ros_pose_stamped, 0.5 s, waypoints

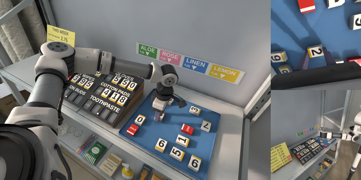R 731 -32 24, 0 1 -100, -100 -3 0, 45. Base. Camera 277 -149 567, 66 36 -66, 50 -87 2
pose: {position: {x: 0.7310, y: -0.0320, z: 0.0242}, orientation: {x: -0.718, y: 0.696, z: 0.002, w: 0.003}}
gripper: {position: 0.0449}
base: {forward: 0.0000, left: 0.0000, turn_left: 0.000}

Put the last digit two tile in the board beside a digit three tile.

pose: {position: {x: 0.7267, y: -0.0184, z: 0.0848}, orientation: {x: -0.750, y: 0.662, z: -0.002, w: 0.002}}
gripper: {position: 0.0389}
base: {forward: 0.0000, left: 0.0001, turn_left: 0.000}
